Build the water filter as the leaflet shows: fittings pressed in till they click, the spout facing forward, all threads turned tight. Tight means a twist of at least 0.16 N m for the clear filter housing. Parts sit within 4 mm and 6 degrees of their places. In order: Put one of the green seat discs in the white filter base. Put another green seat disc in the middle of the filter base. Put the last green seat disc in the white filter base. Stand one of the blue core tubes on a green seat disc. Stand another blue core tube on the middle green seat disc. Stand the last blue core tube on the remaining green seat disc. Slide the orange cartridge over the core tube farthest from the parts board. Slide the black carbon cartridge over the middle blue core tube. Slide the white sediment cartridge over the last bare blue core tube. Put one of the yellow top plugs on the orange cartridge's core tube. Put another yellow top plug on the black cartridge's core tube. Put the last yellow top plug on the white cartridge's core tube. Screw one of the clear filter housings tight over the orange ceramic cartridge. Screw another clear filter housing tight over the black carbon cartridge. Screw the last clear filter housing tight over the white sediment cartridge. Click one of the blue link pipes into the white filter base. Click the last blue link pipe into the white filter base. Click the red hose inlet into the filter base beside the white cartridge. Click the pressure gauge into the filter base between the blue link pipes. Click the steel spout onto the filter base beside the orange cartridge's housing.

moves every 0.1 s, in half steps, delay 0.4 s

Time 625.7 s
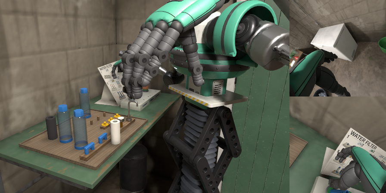C518 R454576610499600500412499547057t515511625i524582625m507583626r490540566l478539559e540567559 L509519335500600501590499543096t515512623i521394624m504394625r487393622l472396602e595523356

R440496405497470501500
R440496405499470502500
R441498403499472502500
R441502403499472502500
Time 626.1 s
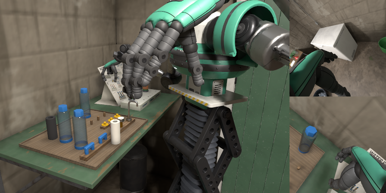C518 R442576589499600501404499528057t515511625i524582625m507583626r490540566l478539559e535568559 L509519335500600501590499543096t515512623i521394624m504394625r487393622l472396602e595523356

R442506406499472502500
R442512406500472500500
R442518406500472500500
R442522406499470502500
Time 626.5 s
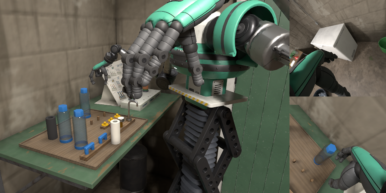C518 R430576569499600500400499507057t515511625i524582625m507583626r490540566l478539559e527568559 L509519335500600501590499543096t515512623i521394624m504394625r487393622l472396602e595523356

R442524406499470502500
R442524406499472502500
R443526407499472502500
R442524406499472502500
